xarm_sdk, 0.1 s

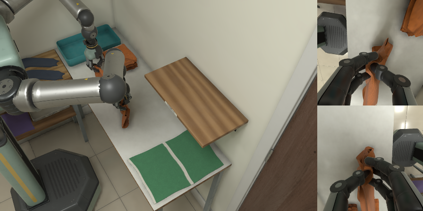R 481 -174 948, 0 -1 -100, -100 -5 0, 2, tips 0 -9 145, 23 -1 144, 0 11 147, -23 -2 146. L 468 129 949, -1 -1 -100, 100 7 -1, 3, tips 0 9 144, 23 6 144, 0 -12 147, -23 -3 146. Base. Camera 175 -1086 2130, 30 54 -78, 88 -48 1
right.set_servo_cartesian([480.6, -173.8, 948.4, 179.9, -0.3, -87.3])
right.set_gripper_position(13)
right.move_thumb(0.0, -9.0, 144.7)
right.move_index(23.0, -1.0, 144.4)
right.move_middle(0.0, 10.5, 147.3)
right.move_ring(-23.0, -2.4, 145.7)
left.set_servo_cartesian([467.5, 128.7, 948.8, -179.5, 0.5, 94.1])
left.set_gripper_position(19)
left.move_thumb(0.0, 8.6, 143.9)
left.move_index(23.0, 5.7, 143.8)
left.move_middle(0.0, -11.9, 146.9)
left.move_ring(-23.0, -2.8, 145.7)
base.move(0.0, 0.0, 0.0)

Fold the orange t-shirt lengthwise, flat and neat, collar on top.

right.set_servo_cartesian([471.9, -171.7, 974.3, 179.5, -0.4, -87.3])
right.set_gripper_position(0)
right.move_thumb(0.0, 3.1, 139.2)
right.move_index(23.0, -2.0, 144.0)
right.move_middle(0.0, 1.3, 143.8)
right.move_ring(-23.0, -6.8, 143.9)
left.set_servo_cartesian([458.5, 129.8, 975.5, -179.1, 0.3, 94.2])
left.set_gripper_position(0)
left.move_thumb(0.0, -1.2, 139.1)
left.move_index(23.0, 6.9, 143.2)
left.move_middle(0.0, -3.4, 143.9)
left.move_ring(-23.0, 2.1, 143.4)
base.move(-0.1, -0.1, 0.0)
